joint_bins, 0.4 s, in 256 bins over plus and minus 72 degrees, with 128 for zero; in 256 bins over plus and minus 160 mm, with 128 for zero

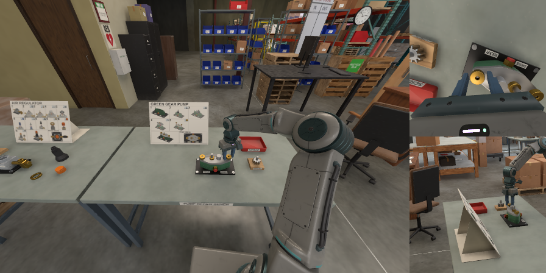R joints 28 40 55 97 -38 63 9, 575 81 88, 1 -2 -100, -50 87 -2, 41. Torso joints 481. Camera 10 159 646, 80 8 -60, 10 -99 0

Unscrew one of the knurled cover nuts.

117 120 110 128 142 122 196 96 128
